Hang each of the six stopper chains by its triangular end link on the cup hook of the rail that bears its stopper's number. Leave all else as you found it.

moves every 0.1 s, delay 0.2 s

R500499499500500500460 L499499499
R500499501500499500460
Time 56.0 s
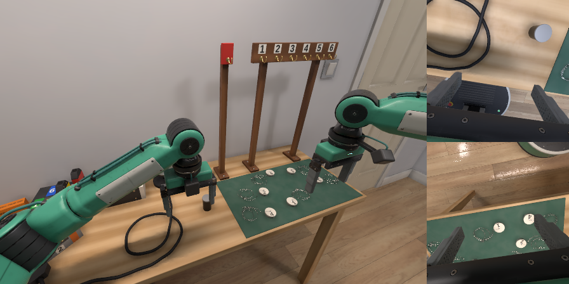C530 R577587346500600499406500465110e647532285 L484601339500600500593500536110e408584302

R501499505500498500460
R503498513500497500460 L500499499
R504497521501495500460
R505498525501494500473
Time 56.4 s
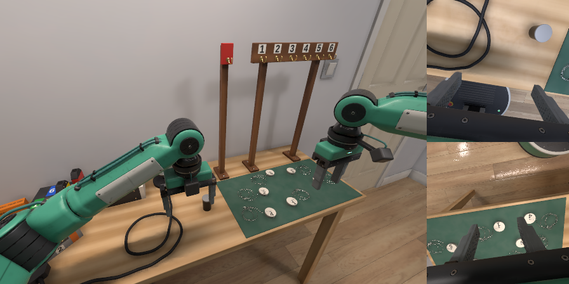C530 R577588347500600499407499463060e647532286 L484601339500600500593500536110e408584302

R506498528501493500500
R506497528501493499500
R506497526501493499500
R505497522501494500500
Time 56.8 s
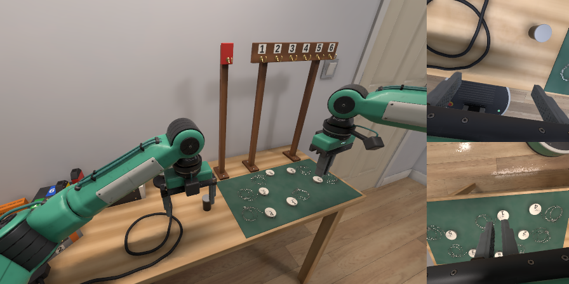C530 R580587359500600500411499455012e644529290 L484600339500600500593500536110e408584302

R503498515
R502498508500498500500
R500498502
hold
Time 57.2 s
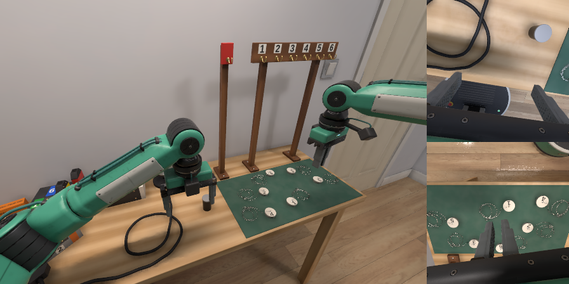C530 R582587367500600500414500449012e640526295 L484601339500600500593500536110e408584302

hold
hold
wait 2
R500498497
hold
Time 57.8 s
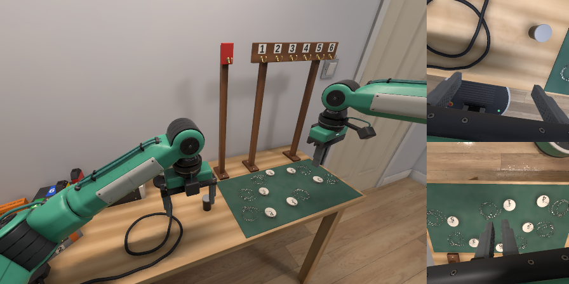C530 R582586368500600500414500448012e640525295 L484600339500600500593500536110e408584302

hold
hold
R502500504500500500538
R505502512
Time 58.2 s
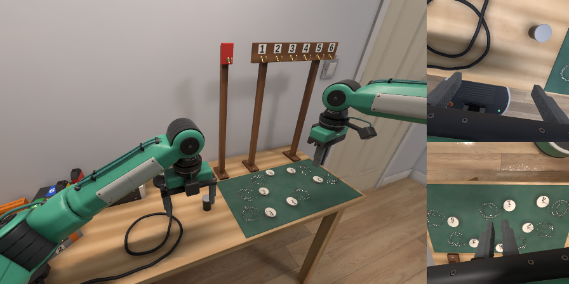C530 R582586368500600500414500448012e640525295 L484600339500600500593500536110e408584302

R509507525500501500500
R512513537500503500500
R515523547500506500500
R516532551501509500500
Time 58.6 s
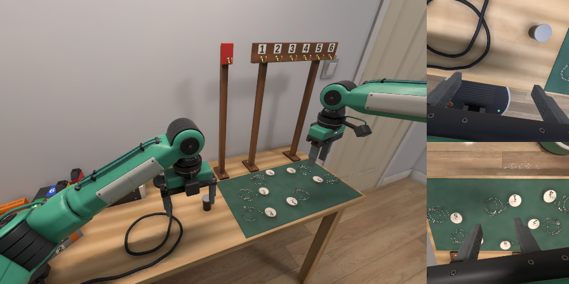C530 R585589376500600499414499449050e638524298 L484600339500600500593500536110e408584302

R517537553501512500500
R518538553501513500500
R517540553501514500500
R516542551502513500500
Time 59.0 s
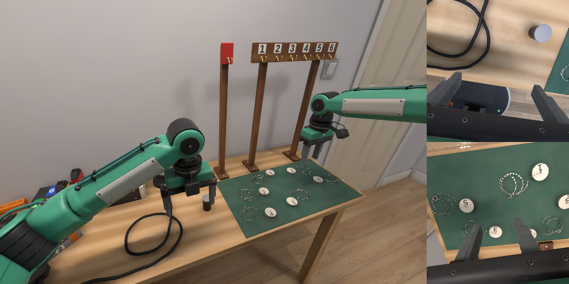C530 R592602397500600498408499462050e628523312 L484600339500600500593500536110e408584302

R514542544502511499500
R512538535502509499500
R507526522502505500500
R504513511
